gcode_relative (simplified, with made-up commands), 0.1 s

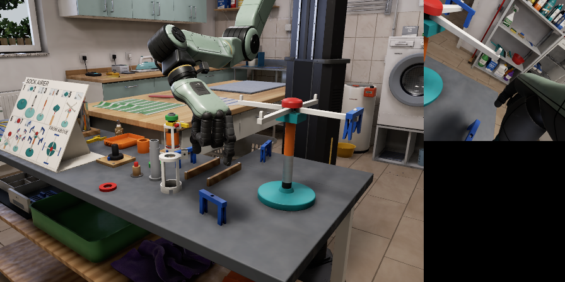R 546 428 165, -2 0 -100, -26 97 0, 56, tips 20 5 150, 20 107 151, 8 52 87, -13 48 77. Base. Camera 854 1072 402, -41 -86 -28, -90 43 0

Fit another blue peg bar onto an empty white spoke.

G91 G1 X0.4 Y0.2 Z-20.3 A-0.1 B0.1 C-0.4 S66.5
